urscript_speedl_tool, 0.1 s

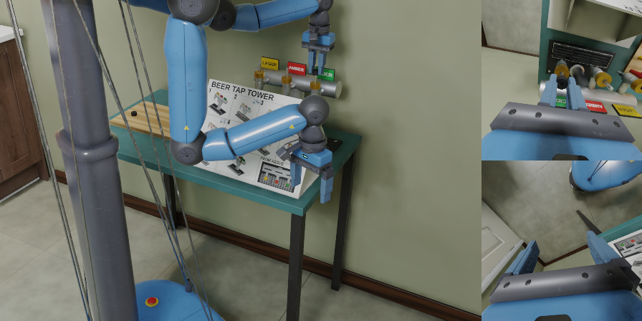R 176 783 1197, 2 100 0, -64 1 76, 94. L 244 652 1711, 0 100 0, -87 0 49, 22. Base. Camera 969, 0 50 86, 100 1 0

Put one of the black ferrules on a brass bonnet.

speedl(in_tool([0.000, 0.000, 0.000, 0.00, 0.00, 0.00]), a=5) # right
rq_move(0) # right
speedl(in_tool([-0.001, -0.001, 0.007, 0.00, 0.00, 0.00]), a=5) # left
rq_move(254) # left
set_base([0.000, 0.000, 0.00])
